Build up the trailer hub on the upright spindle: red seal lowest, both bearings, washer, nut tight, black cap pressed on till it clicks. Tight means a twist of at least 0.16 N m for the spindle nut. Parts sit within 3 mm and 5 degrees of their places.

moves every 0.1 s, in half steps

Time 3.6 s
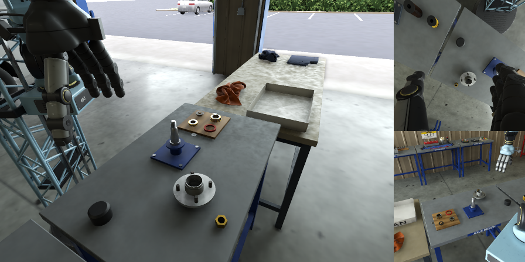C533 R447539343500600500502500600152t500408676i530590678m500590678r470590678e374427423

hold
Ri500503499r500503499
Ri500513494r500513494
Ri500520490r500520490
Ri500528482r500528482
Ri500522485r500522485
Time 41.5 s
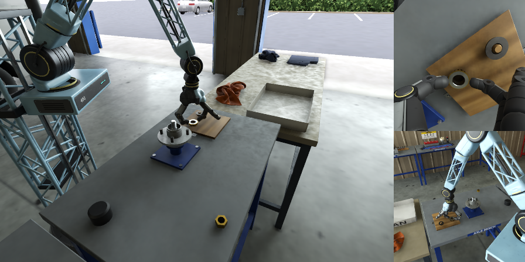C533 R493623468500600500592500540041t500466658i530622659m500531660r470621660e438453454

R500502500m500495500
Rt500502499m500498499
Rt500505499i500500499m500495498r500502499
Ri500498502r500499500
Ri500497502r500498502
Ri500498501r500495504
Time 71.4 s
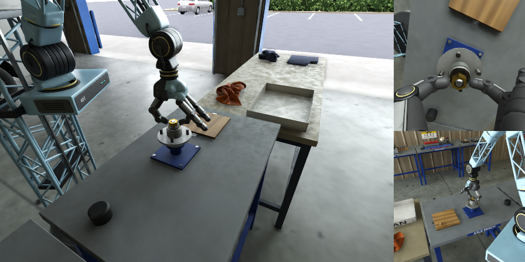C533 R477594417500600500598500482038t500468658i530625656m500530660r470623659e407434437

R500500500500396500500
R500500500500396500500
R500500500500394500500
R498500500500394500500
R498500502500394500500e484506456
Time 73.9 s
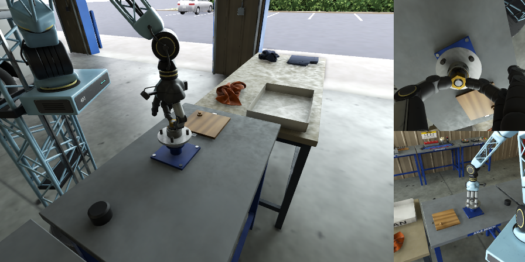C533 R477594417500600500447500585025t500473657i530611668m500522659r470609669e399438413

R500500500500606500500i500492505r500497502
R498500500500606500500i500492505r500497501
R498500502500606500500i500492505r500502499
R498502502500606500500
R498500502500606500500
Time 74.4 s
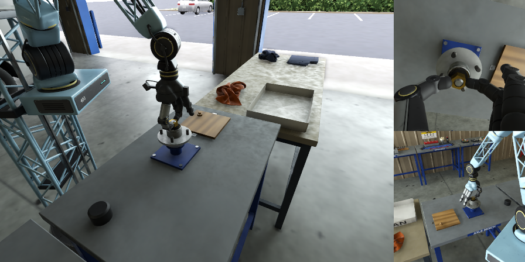C533 R477594417500600500544500590025t500473657i530599675m500522659r470605672e403435424

R498500502500606500500
R498500502500606500500
R498500502500606500500
R498500502500606500500
R498500502500606500500
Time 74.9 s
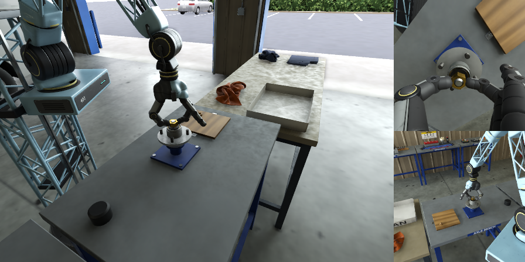C533 R477594416500600501598499519025t500474657i530599675m500522659r470606671e406434433

R498500502500606500500
R498500504500606502500
R498500504500606502500
R500500504500606500500
R500500504498606500500
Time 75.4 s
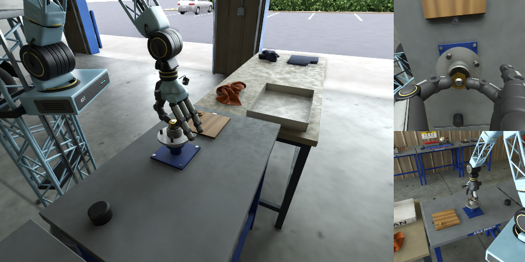C533 R477594416501600501574500433025t500474657i530599675m500522659r470606671e409434441

R500500504500606500500
R500500502500606502500
R500500502500606502500
R500500502500606500500e513504529
R500500502500606500500
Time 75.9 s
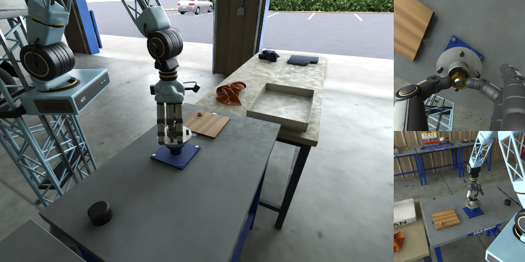C533 R476594416501600500492500400025t500474657i530599675m500522659r470606671e412434450

R500500502500606500500
R500502502500606500500
R500502502500606500500
R500500502502606500500
R502502502502606500500
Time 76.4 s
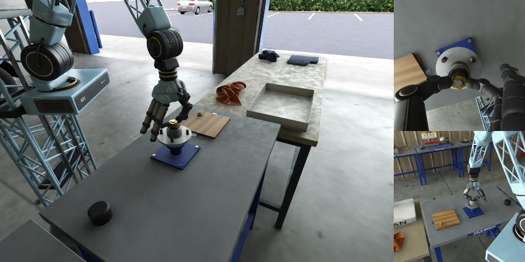C533 R476594416500600500415500447025t500474657i530599675m500522659r470606671e416436459

R500502502500606500500
R500500502500606500500
R500502502500598500500
R500502500500586500500
R500500500500560500500
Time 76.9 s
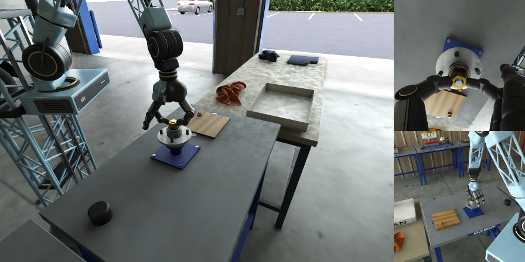C533 R476594416500600500404500527025t500474657i530599675m500522659r470606671e420438469

R500500500500530500500
hold
Rt500515492m500475486r500501499
Rt500512494i500498501m500480489r500499500
Rt500508496m500487494
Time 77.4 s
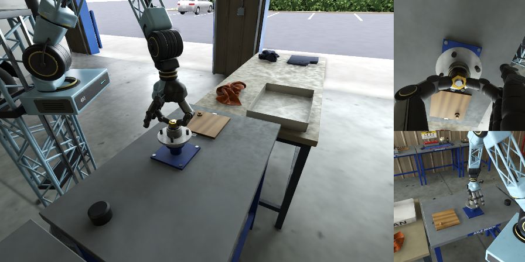C533 R476594416500600500406500534025t500474657i530598676m500522659r470602674e421439471

Rt500502499i500499500m500496499r500502499
R500498500t500499500i500501499m500500501r500505497
Rm500501500
R500498500500492500500t500499500
R500498500500468500500i500501500m500501499
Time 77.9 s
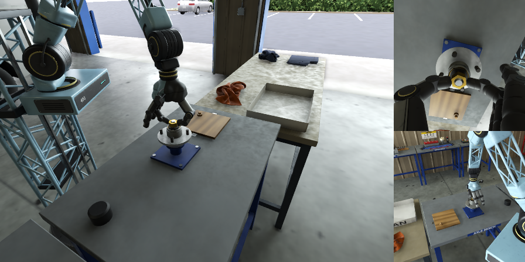C533 R476594416500600500405500532028t500472658i530598675m500524660r470603673e420439471

R500498500500438500500t500497499m500503499
R500498498500414500500t500494500i500510495m500506500r500509494
R500500498500400500500t500496500i500515491r500515489
R500500498500394500500m500503501r500513491
R500500500500394500500i500515488r500508494e479488452
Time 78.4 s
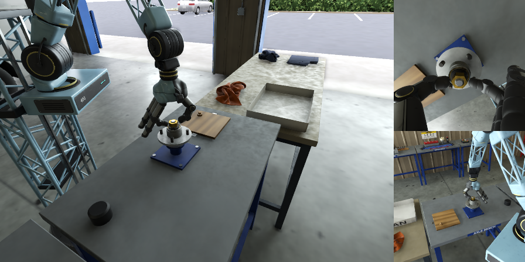C533 R476594416500600500412500453038t500468657i530613667m500529660r470614666e417436463

R500500500500394500500i500511491r500511491
R500500500500396498500i500510492r500509492
R500498500500396498500i500506495
R500498500500394500500
R500500500500394500500r500504496
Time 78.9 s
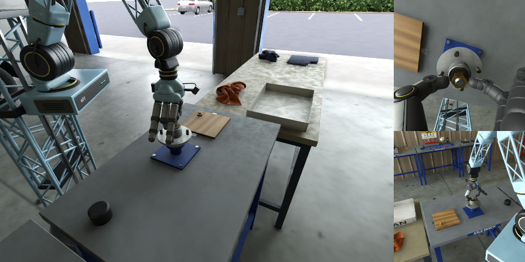C533 R477594416500600500484500401039t500468657i530624658m500530660r470621660e413434452

R502500500502394500500t500501500i500501499
R500500500502396500500
R500500500500396500500
R500500500500394500500
R500500500500394500500
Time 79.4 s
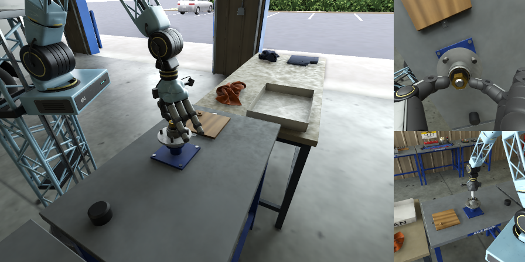C533 R477594416500600500562500421038t500468657i530623658m500530660r470621660e410434444

R500500500500394500500
R500500500500396500500
R500500502500396500500
R500500500500396500500
R500500500500394500500
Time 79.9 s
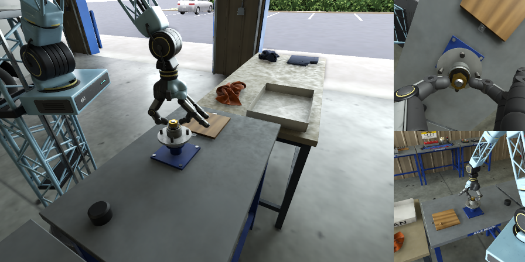C533 R477594417500600500599500511038t500468657i530623658m500530660r470621660e407434436

R500500500500394500500
R498500502500394500500
R498500502500396500500e486504456
R498500500500396502500
R498500500500394502500
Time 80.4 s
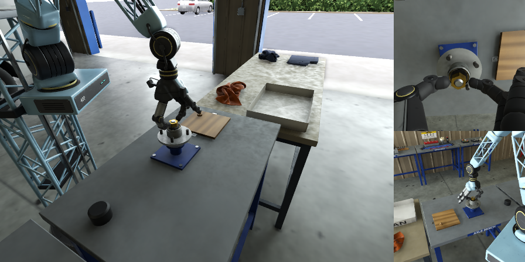C533 R476594417500600500552500586038t500468657i530623658m500530660r470621660e404434426

R500502500502394500500
R500500500502394500500
R498500500500396500500i500502498
R500500500500396500500
R498500502500396500500
